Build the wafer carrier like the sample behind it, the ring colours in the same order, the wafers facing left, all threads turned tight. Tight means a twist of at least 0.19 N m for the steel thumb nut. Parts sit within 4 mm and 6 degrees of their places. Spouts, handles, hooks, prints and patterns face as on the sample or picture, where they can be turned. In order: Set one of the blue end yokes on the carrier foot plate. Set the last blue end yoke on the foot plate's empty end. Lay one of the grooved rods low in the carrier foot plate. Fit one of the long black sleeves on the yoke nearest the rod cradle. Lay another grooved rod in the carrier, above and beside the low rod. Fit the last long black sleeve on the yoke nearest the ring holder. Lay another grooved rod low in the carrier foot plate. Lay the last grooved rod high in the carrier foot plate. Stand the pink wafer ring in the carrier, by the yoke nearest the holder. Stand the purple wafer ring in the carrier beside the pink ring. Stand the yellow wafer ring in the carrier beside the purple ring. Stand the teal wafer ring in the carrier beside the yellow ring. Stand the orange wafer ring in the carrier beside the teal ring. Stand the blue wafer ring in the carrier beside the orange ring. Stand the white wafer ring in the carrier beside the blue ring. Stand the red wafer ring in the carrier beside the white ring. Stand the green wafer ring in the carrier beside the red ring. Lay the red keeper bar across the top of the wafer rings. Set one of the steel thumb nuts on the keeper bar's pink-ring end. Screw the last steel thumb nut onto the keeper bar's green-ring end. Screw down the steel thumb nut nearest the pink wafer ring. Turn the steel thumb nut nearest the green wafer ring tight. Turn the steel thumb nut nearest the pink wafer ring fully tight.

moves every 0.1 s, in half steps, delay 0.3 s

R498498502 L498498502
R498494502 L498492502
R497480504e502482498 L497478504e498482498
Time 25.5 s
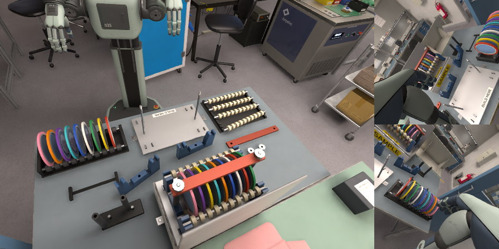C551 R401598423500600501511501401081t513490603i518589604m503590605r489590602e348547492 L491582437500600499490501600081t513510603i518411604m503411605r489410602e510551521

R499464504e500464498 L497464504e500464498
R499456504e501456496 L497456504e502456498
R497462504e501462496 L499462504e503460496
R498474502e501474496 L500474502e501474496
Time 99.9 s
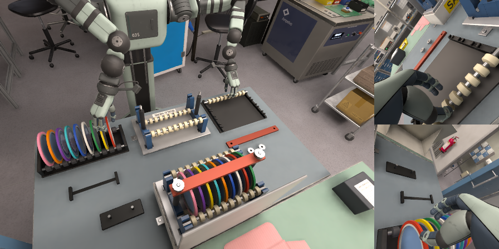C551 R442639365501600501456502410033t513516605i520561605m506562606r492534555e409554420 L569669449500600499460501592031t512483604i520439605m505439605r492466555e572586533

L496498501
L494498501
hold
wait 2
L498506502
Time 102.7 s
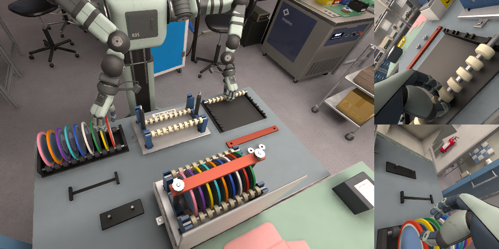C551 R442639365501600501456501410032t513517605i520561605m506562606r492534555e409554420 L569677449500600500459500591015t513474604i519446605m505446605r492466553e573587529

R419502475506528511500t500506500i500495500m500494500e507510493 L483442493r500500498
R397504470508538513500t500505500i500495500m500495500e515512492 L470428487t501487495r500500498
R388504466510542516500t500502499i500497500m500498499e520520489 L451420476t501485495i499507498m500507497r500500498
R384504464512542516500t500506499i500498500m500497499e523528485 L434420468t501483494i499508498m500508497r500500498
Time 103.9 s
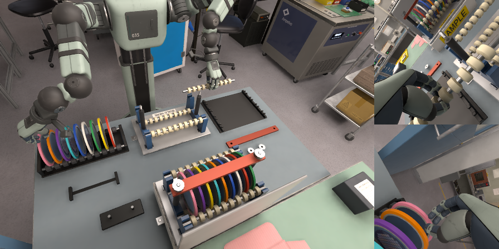C551 R389643347486595527409499458010t513529604i520551605m505551605r492534555e418576409 L534647433501600500460500591014t513473604i519447605m505447605r492465548e555555497

L387500458
L389504457
L399508458
L412512464
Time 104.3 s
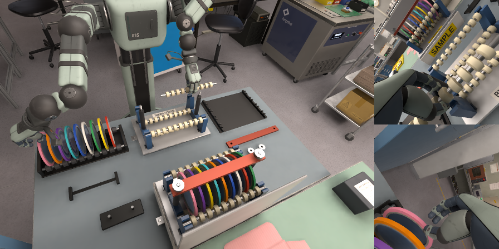C551 R386644346486595528408498461012t513527604i520551605m506551606r492534555e419580408 L509647423500600500460500591014t513473604i519448605m505447605r492464547e533550477

L439514476e449524462
L463516488
L484510498
hold
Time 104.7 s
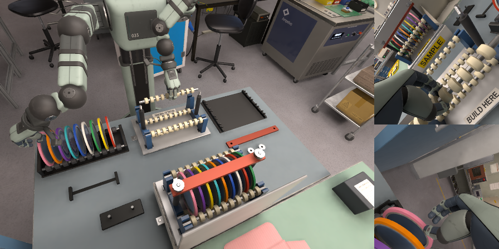C551 R386644346486595528408498461012t513527604i520551605m506551606r492534555e419580408 L490650414500600500459500591014t513473604i519448605m505447605r492464547e516553466

hold
hold
hold
hold
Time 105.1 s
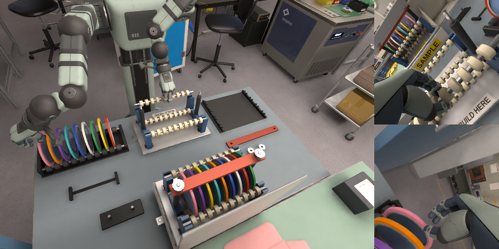C551 R386644346486595528408498461012t513527604i520551605m506551606r492534555e419580408 L488652414500600500460500591014t513473604i519448605m505447605r492464547e514554464

R501498506 L504498503
R502496510 L506498503
hold
Lt501482494
hold
R501498504
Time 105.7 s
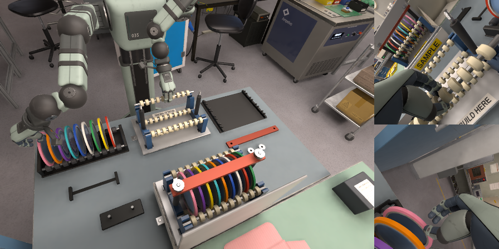C551 R387644347486595528408498461012t513527604i520551605m506551606r492534555e419579409 L489652414500600500459500591014t513473604i519448605m505447605r492464547e514554464

hold
R501502504 L502502502
R501508504 L502510502
R501514504498502500500 L500516502498498500500
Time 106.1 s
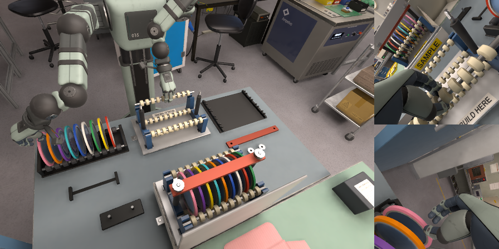C551 R387644347486595528408498461012t513527604i520551605m506551606r492534555e419579409 L489652414500600500460500591014t512474604i519448605m505447605r492464547e514554464

R501514504 L500520502
R501512504 L500522502
R501508506 L500522502
R501504506 L502518502
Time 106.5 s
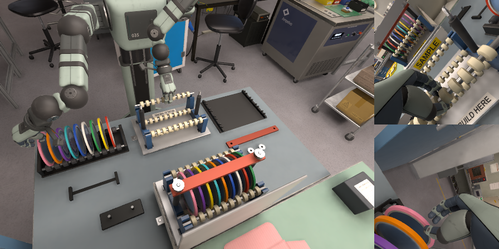C551 R387647347486595528408498461012t513527604i520551605m506551606r492534555e419580408 L489655413500600499459501591014t512474604i519448605m505447605r492464547e513557462

R501500506500500500500 L501514504
L501508504
hold
hold
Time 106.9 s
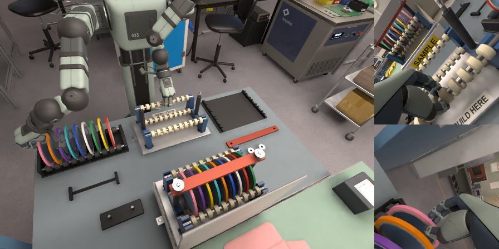C551 R387648347486595528408498461012t513527604i520551605m506551606r492534555e418581408 L489659413500600499459501591014t512474604i519448605m505447605r492464547e512559460

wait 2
Rt500502500i500499500m500497500 Lt501486495i500507497m500507497
Rt500505500i500495500m500494499 L502500502t500495499i500502499m500503499
Rm500494499 Lt500501500i499500500m500499500
Rt500505500i500495500m500494500 Li499499500
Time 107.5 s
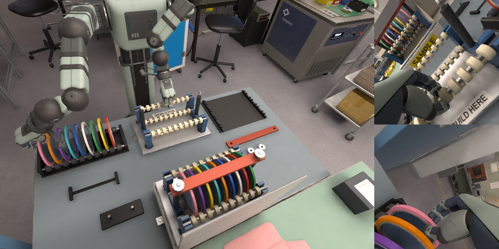C551 R387648347486595528408498461012t513527604i520551605m506551606r492534555e418581408 L489660413500600499459501591014t512474604i519448605m505447605r492464547e512560460

R499500504t499500500i500495500m499500500 Lm500499500
Rt500502500m499499500 Lt500501500i500499500m500499500
R501500504t500507498i499498499m499497498r500500499 Lt500503500i500497500m500497500
Rt501509497m500496498r500500497 Lt500507500i500493500m500494500r500501502
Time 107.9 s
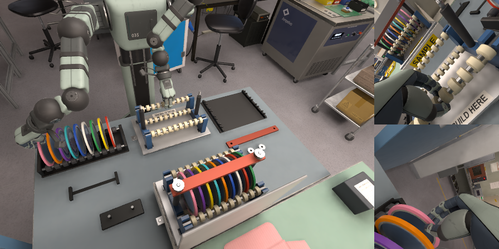C551 R387648347486595528408498461004t513530605i520546606m506546606r492534555e418581408 L489660413500600499459501591017t512476604i519446605m505445605r492464547e512560460

R501498504 L499498504t500512500i501490500m500491500r500502505
R499484504t501507498r500500498 L499484504t500513500i501491500m500492500r500502506
R499464506i499497499r500500498 L502464502t500507500r500501505
R501442506500498500500r500500498 L506440503t500501500m500497500r500500504
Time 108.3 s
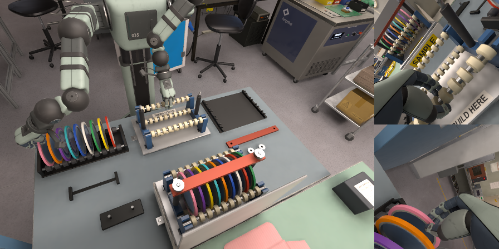C551 R387648347486595528408498461003t512531605i520546606m505546605r492534553e419581408 L489660413500600499459501591030t512482604i519439605m505439605r492465549e512560460

R501426506500494500500 L511422506
R503414507500482500500 L530416505
R503404509500466500500r500501499 L552418506
R516402513500450500500 L576426508e577472563
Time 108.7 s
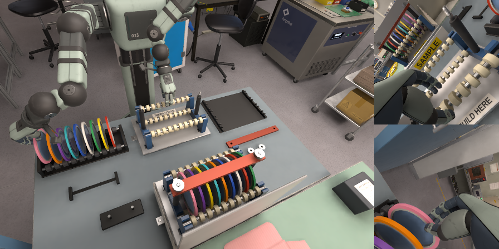C551 R387638347486595528409498460003t513531605i520546606m505546605r492534551e419575410 L490649413500600499459501591042t512488604i520434605m505434605r492466555e514552466

R533406519498436500500 L596436509
R559416527498428500500 L606450510
R576426534498428500500 L608462511
R587434538500428500500 L610482509500502500500
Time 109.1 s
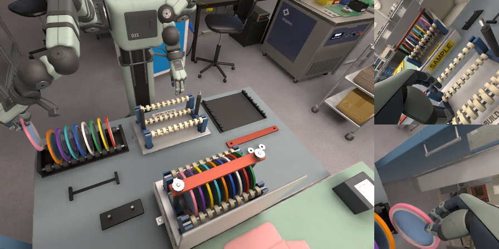C551 R390618348478595521428498431003t513531605i520547606m505546605r492535550e413553421 L505633414500600499459501591041t512488604i520434605m505434605r492466555e529545480

R589438538500428500500 L612504509
R591440538500428498500 L610524511
R589442538500428498500 L608536511
R589446542500428500500 L604548510e562554528
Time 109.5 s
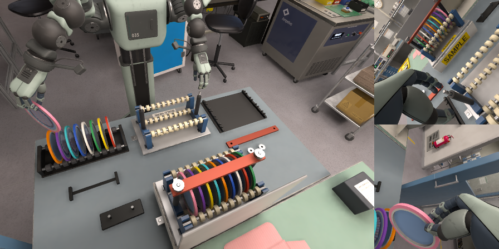C551 R407604356470595505474497403003t513531605i520547606m505546605r492535550e406536439 L528629416500600499460501591041t512488604i520434605m505434605r492466555e545548493

R590454544500428500500 L600556507e557558521
R592464547500428498500e445498516 L594564506
R592472547500428498500e432512492 L588566506
R590480548500426500500e440518481 L574558503
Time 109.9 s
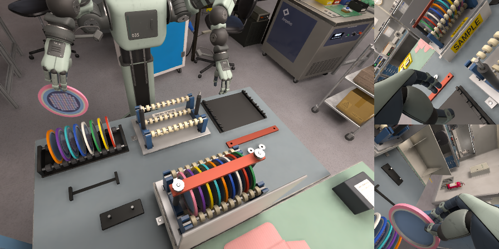C551 R427593364471595489527497404003t513531605i520547606m505546605r492535550e399530452 L551639418500600499460501591041t512488604i520434605m505434605r492466555e558558500

R587488552500428500500e460516482 L557544501
R586500560500428500500e466522472 L532526503
R585514566500426500500e467532454 L512510504
R581522565502428500500e473540439
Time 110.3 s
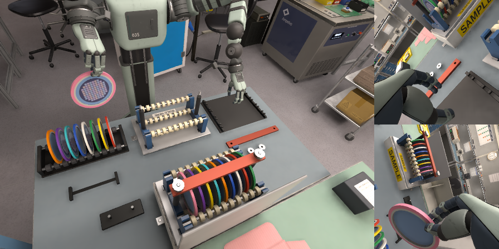C551 R447588374481595476573497432003t513531605i520547606m505546605r492535550e387533450 L567651419500600499460501591041t512487604i520434605m505434605r492466555e565568502

R575526562502430498500e489536442
R565544553500434498500
R550564540500440500500
R528590527500446500500
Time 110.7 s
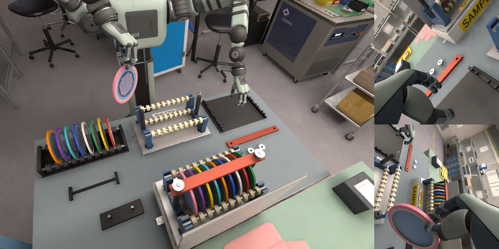C551 R465592388496595470598497479003t513531605i520547606m505546605r492535550e381540440 L569653419500600499460501591041t512487604i520434605m505434605r492466555e565569503

R510612512500454500500
R499622504500460498500
R496620501500466498500
R494598501500474500500
